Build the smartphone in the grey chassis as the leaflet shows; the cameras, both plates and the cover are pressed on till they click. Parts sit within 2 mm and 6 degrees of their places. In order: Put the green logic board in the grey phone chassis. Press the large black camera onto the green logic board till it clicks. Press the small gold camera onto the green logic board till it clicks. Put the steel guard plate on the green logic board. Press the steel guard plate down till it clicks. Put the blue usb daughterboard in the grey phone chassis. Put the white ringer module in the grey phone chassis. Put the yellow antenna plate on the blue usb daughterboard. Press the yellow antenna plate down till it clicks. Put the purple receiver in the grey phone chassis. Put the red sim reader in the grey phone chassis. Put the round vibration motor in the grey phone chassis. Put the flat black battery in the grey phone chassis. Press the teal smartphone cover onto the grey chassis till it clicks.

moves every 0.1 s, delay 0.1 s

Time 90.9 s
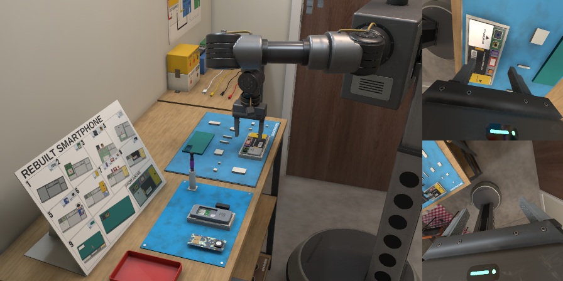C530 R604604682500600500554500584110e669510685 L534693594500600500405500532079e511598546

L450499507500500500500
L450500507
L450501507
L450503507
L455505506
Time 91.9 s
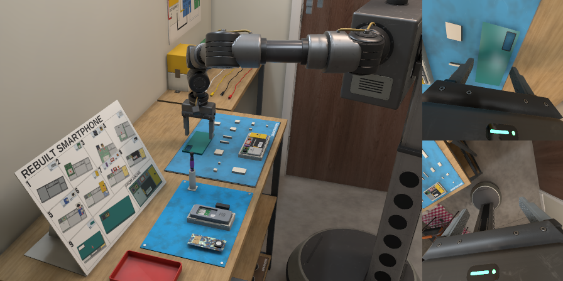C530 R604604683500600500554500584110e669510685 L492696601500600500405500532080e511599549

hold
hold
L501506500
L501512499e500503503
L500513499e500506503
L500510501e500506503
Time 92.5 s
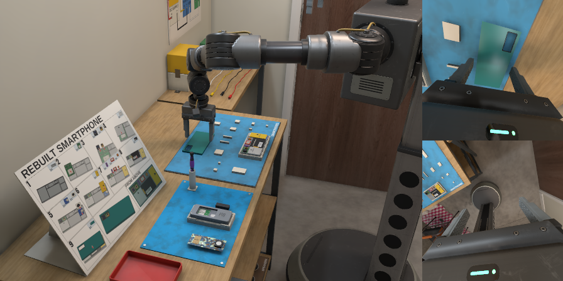C530 R604604682500600500554500584110e669510685 L493699600500600500405500532080e511600550

L501508501
L500505500
hold
hold
L500500500500500500484
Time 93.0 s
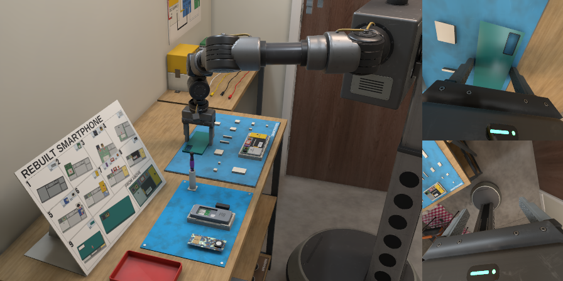C530 R604604683500600500554500584110e669510685 L493702601500600500405500532080e511602551

hold
hold
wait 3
L500499500
L500495500
L501490500
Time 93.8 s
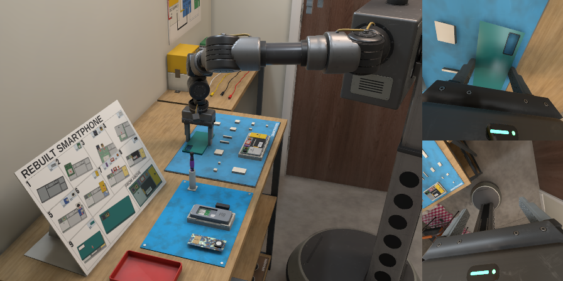C530 R604604682500600500554500584110e669510685 L492703601500600500405500532073e511602551

L504485499
L508482498
L519483497
L531488495
L540493494
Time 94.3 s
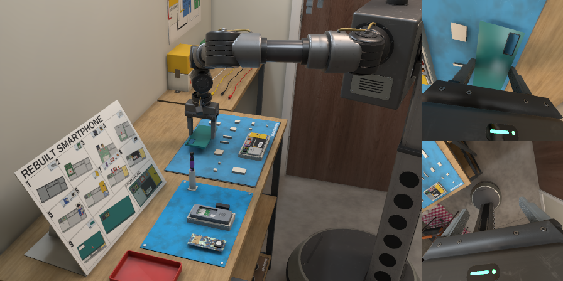C530 R604604683500600500554500584110e669510685 L497695600500600500405499532073e511598547

L546498492e500497489
L549500492
L549500492
L549501492
L547503493
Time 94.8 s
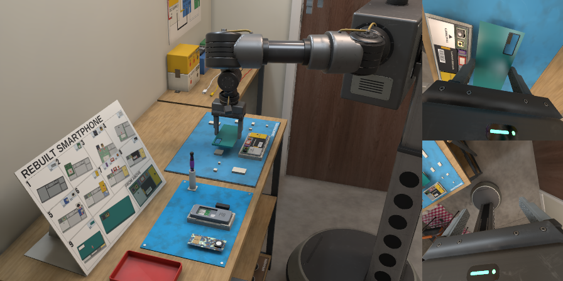C530 R604604682500600500554500584110e669510685 L521693596499600500405499532073e511597542

L542504493
L535504494
L524503496e500502510
L512502498
L505501500
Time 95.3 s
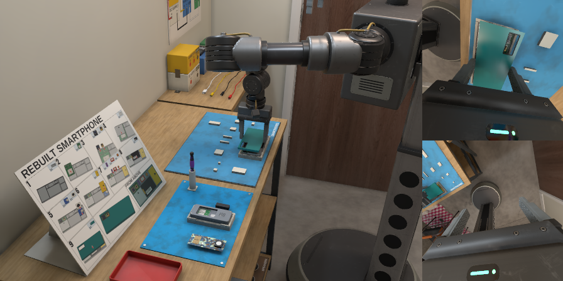C530 R604604682500600500554500584110e669510685 L541695592500600500405500532073e511600547

hold
hold
hold
L499503500
L499506500
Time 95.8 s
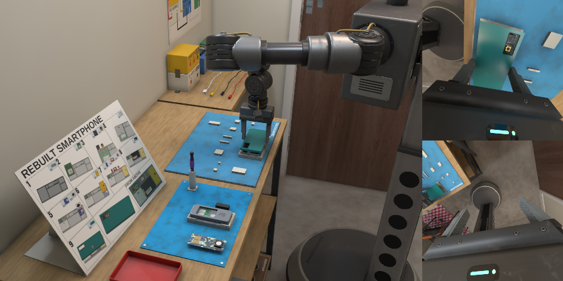C530 R604604682500600500554500584110e669510685 L542695592500600500405500532073e511600547

L499507500
L500506500
L500504499
L500502499
L500501500
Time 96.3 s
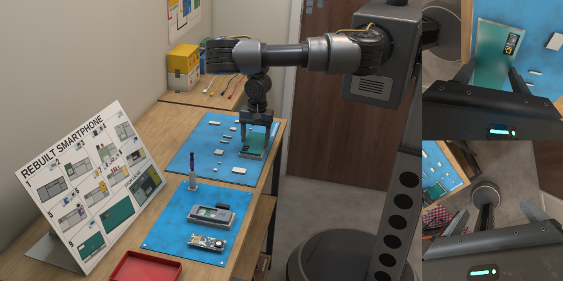C530 R604604683500600500554500584110e669510685 L542698592500600500405500532073e511603547

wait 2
L500504500
L500508500500500499500
L500511500
L500513500
hold
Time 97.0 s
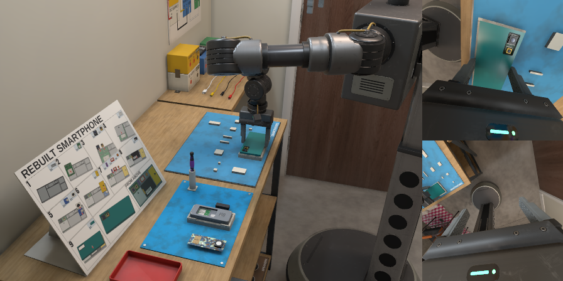C530 R604604682500600500554500584110e669510685 L542699592500600500405500532073e511603547

hold
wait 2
L500507499
L500503499
L500501500500500500500
L500499500500500500510
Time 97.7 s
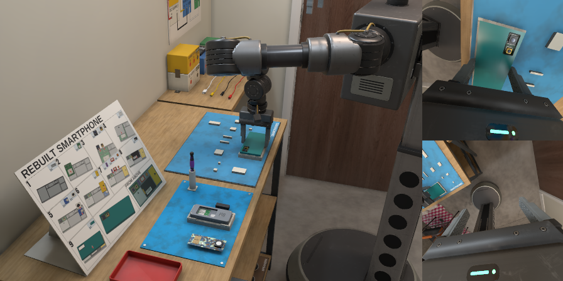C530 R604604683500600500554500584110e669510685 L542699592500600500405500532073e511603547

L500499500500500500504
hold
hold
hold
hold
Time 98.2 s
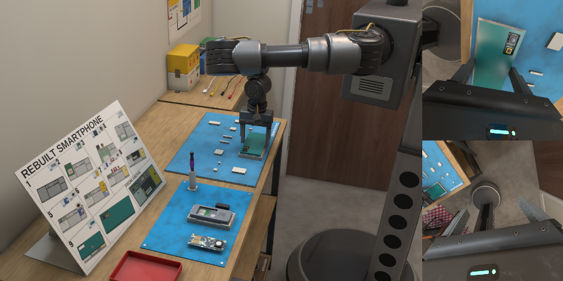C530 R604604683500600500554500584110e669510685 L542699592500600500405500532077e511603547

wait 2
L500497500
L500492500500500500510
L500481500
L500472500500500500513
L500468500e501473498
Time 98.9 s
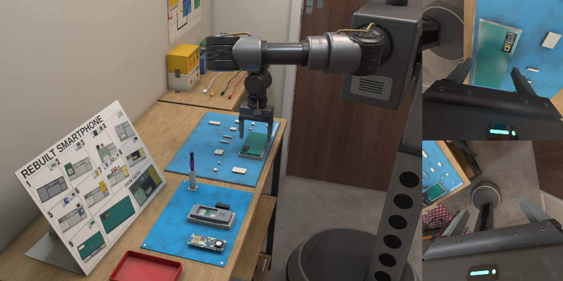C530 R604604683500600500554500584110e669510685 L542693592500600500405500532094e511600547

L500469499e502466499
L500479500
L500489500
L500496500
hold
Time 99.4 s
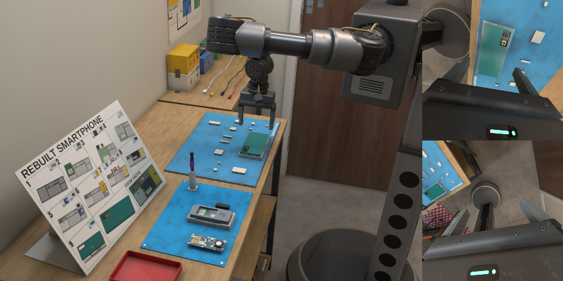C530 R604604683500600500554500584110e669510685 L542681592500600500405500532096e512588546

hold
hold
hold
hold
hold
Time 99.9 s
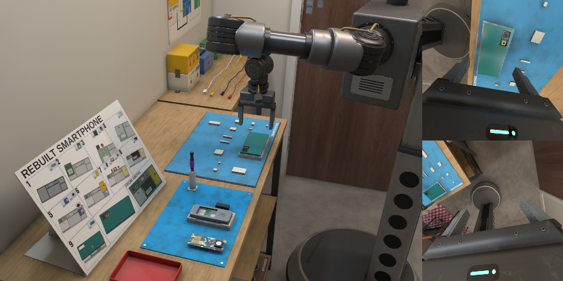C530 R604604683500600500554500584110e669510685 L542681592500600500405500532096e512587546

hold
hold
hold
hold
hold
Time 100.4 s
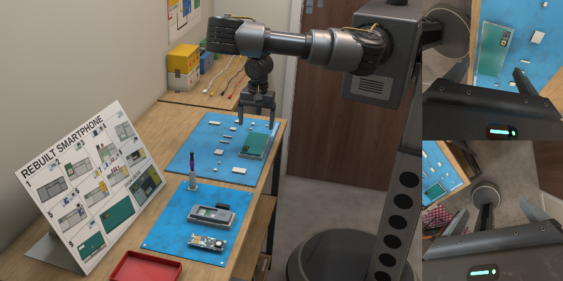C530 R604604682500600500554500584110e669510685 L542681592500600500405500532096e512587546

done
